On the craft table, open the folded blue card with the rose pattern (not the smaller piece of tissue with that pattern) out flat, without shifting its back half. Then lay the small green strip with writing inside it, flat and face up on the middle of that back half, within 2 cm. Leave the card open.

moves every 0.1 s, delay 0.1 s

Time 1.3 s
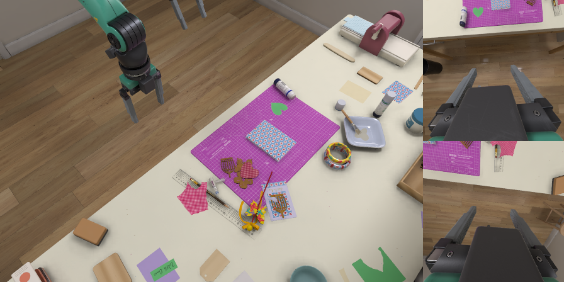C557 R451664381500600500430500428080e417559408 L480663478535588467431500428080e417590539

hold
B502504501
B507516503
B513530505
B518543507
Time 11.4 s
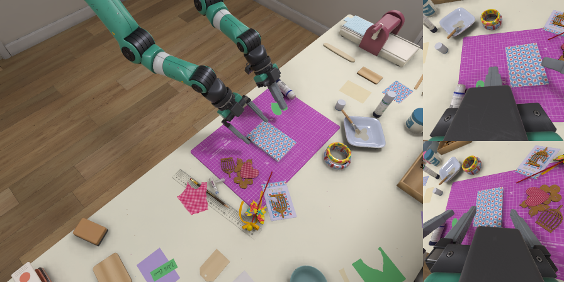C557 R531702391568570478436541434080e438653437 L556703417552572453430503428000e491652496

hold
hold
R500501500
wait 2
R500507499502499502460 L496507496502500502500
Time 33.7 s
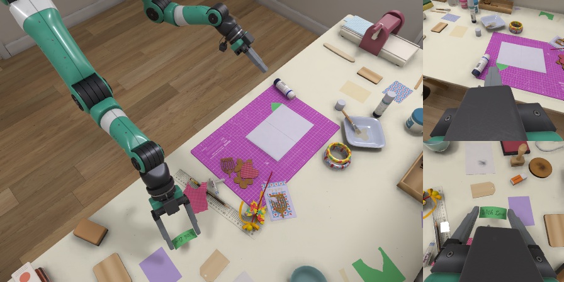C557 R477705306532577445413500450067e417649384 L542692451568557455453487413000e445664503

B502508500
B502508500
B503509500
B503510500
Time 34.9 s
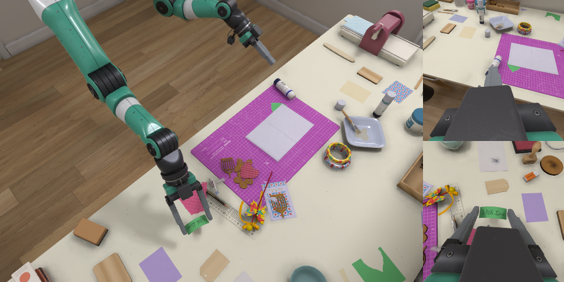C557 R485705315532577445414500450067e424649394 L550692461568557455453487413000e453664513

B502507500
B502507500
B502506500
B501504500
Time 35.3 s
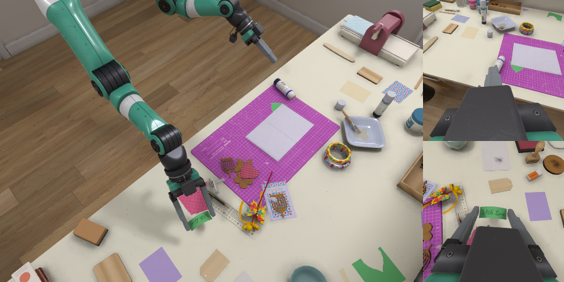C557 R487705318532577445414500450067e426649396 L552692463568557455453487413000e455664515

B501503500
hold
hold
B500501500
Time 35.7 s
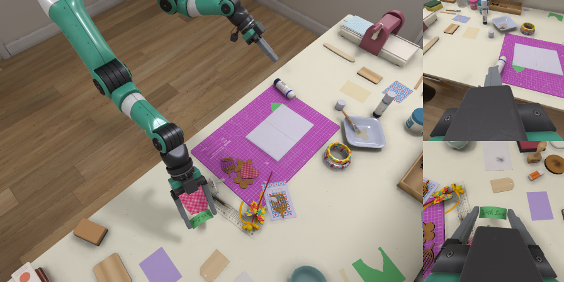C557 R488705319532577445414500450067e427649397 L553692464568557455453487413000e456664517

B500502500
B501503500
B501504500
B502505500
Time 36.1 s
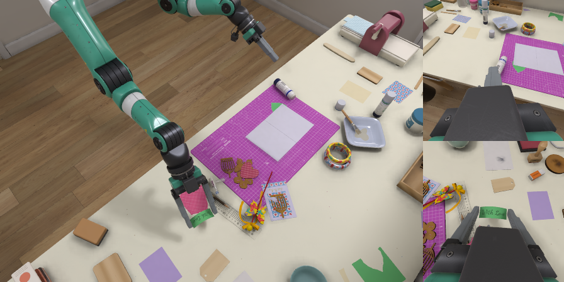C557 R488705320532577445414500450067e428649398 L554692465568557455453487413000e456664517

B502506500
B502507500
B502508500
B503509500
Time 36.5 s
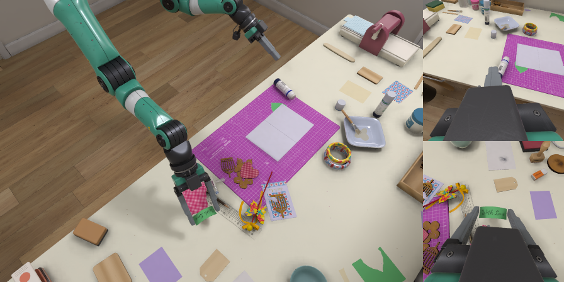C557 R490705322532577445414500450067e429649400 L555692467568557455453487413000e458664519

B503509500
B503510500
B503510500
B503510500
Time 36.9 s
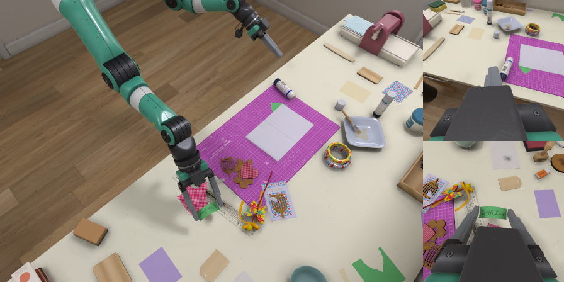C557 R493705325532577445414500450067e432649403 L558692470568557455453487413000e461664522

B503510501
B503510501
B503510500
B502510500
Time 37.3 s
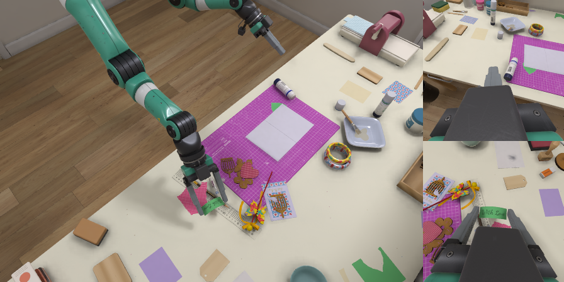C557 R496705329532577445414500450067e435649407 L561692474568557455453487413000e463664526

B502509500
B502508500
B503508500
B502507500
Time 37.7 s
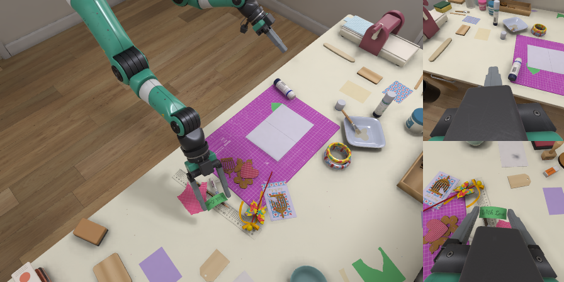C557 R498705332532577445414500450067e437649410 L563692477568557455453487413000e466664529

B502506500
B501504500
B501503500
B501502500
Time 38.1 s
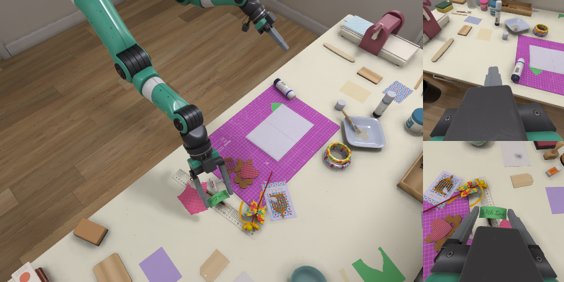C557 R500705334532577445414500450067e439649412 L565692479568557455453487413000e467664531

hold
B500501500
B500502500
B501503500
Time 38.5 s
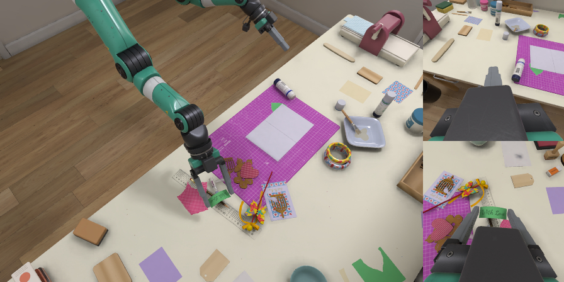C557 R500705334532577445414500450067e440649413 L565692479568557455453487413000e468664532

B501504500
B501505500
B502506500
B502507500
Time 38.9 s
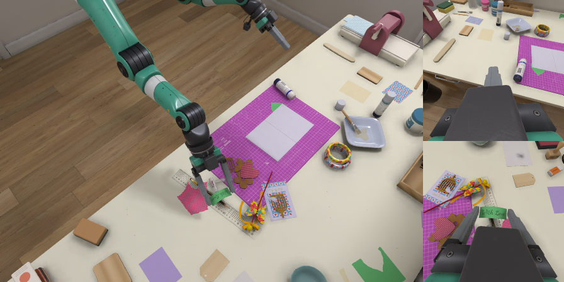C557 R501705336532577445414500450067e440649414 L566692481568557455453487413000e469664533

B502507500
B503508500
B503509500
B503510500
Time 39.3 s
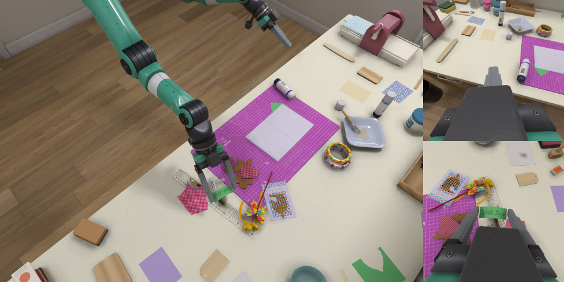C557 R503705338532577445414500450067e443649416 L568692484568557455453487413000e471664536

B503510501
B503510501
B503510500
B503510500
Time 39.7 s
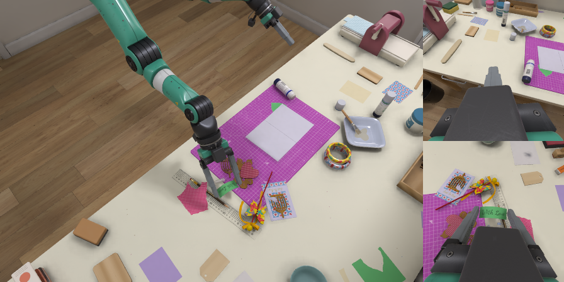C557 R507705342532577445414500449067e446649420 L571692487568557455453487413000e474664539

B503510500
B503510500
B502509500
B502508500
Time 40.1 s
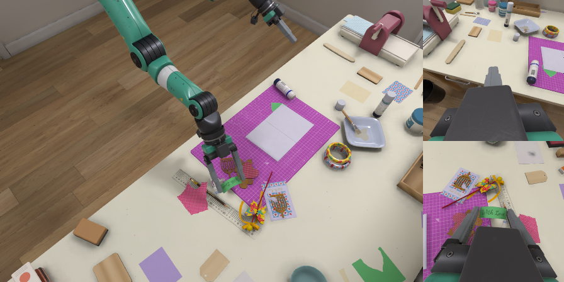C557 R509705346532577445414500449067e448649423 L574692491568557455453487413000e477664543

B502508500
B502507500
B502506500
B502504500
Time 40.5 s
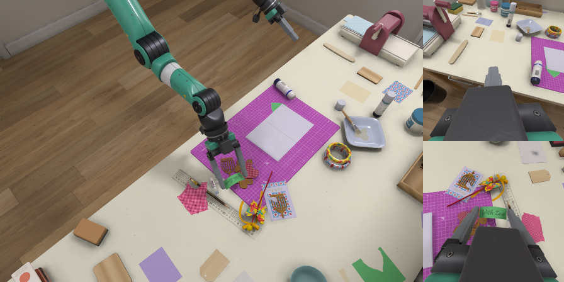C557 R511705348532577445414500449067e450649426 L576692494568557455453487413000e479664546

B501503500
B500502500
B500502500
B502505500
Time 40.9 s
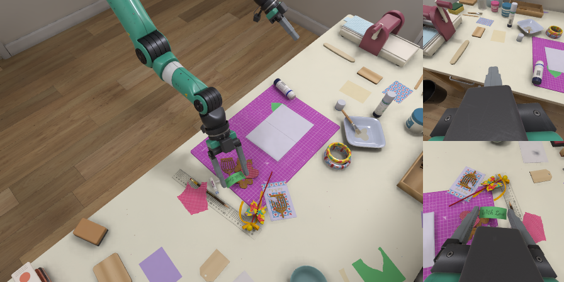C557 R512705349532577445414500449067e451649427 L577692495568557455453487413000e480664547

B505514500
B508528501
B511541501
B514550501
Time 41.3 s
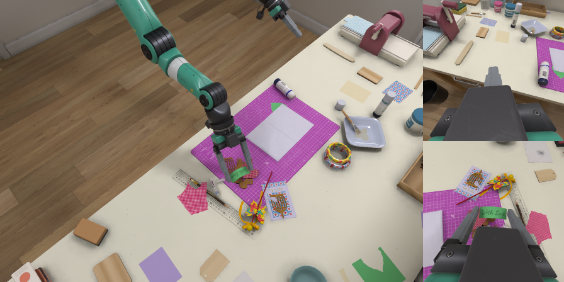C557 R517705355532577445414500449067e455649432 L582692501569557455453487412000e483664552

B517556500
B518560500
B518560501
B517557501
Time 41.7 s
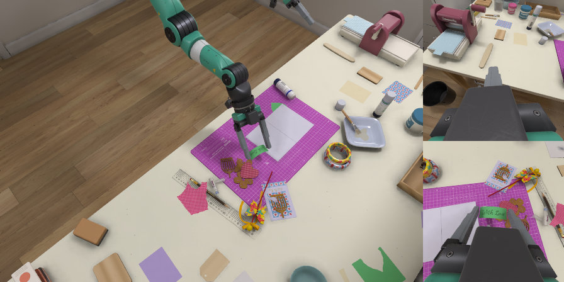C557 R533705376532577445414500449067e470649451 L598692521569557455453487412000e498664571

B515551501
B512542500
B509531500
B505518500
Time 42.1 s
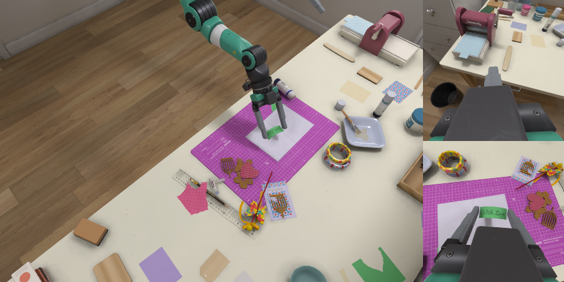C557 R547705394532577445414500449067e485649470 L611692539569557455453487412000e512664589

hold
hold
hold
hold
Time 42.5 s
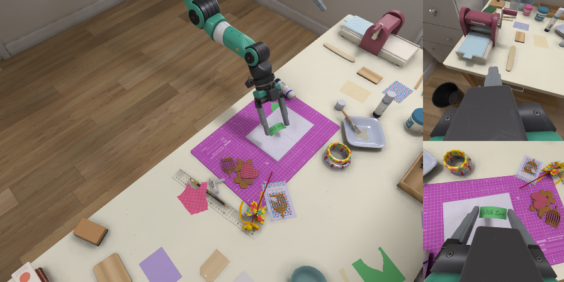C557 R548705395532577445414500449067e488649473 L613692541569557455453487412000e515664593

hold
hold
R496510495
R492520491
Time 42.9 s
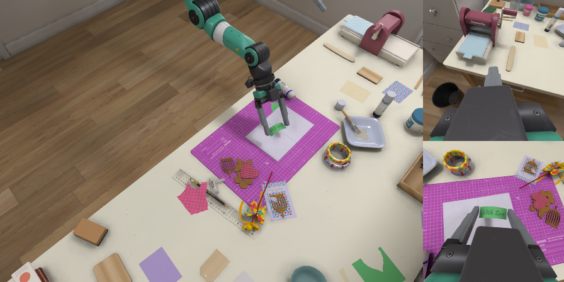C557 R549705395532577445414500449067e488649473 L613692541569557455454487412000e515664593

R491526490
R495524493
R498518497
R500511500500500500513
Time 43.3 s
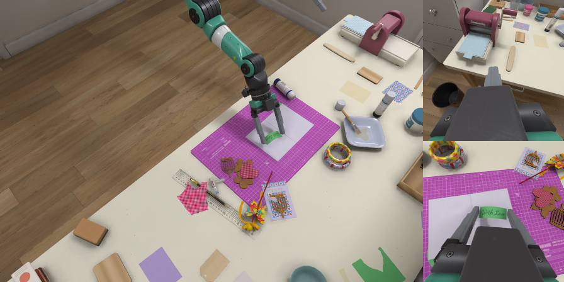C557 R546714392532577445414500449067e488646470 L613692541569557455454487412000e515664593

R500505500
hold
R500501500
hold
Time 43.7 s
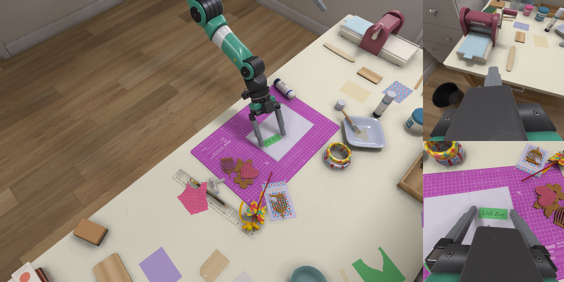C557 R546716392532577445414500449080e490643468 L613692541569557455454487412000e515664593

hold
hold
hold
hold
R499500499
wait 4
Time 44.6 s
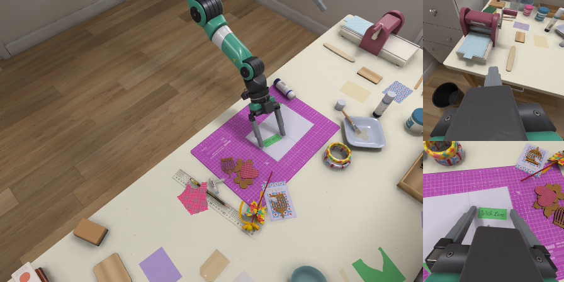C557 R546716392532577445414500449080e490643468 L613692541569557455454487412000e515664593

R499489501498500499500
R497477503495500497500
R493467509492500495500
R489461515491500494500
R486460518490500494500
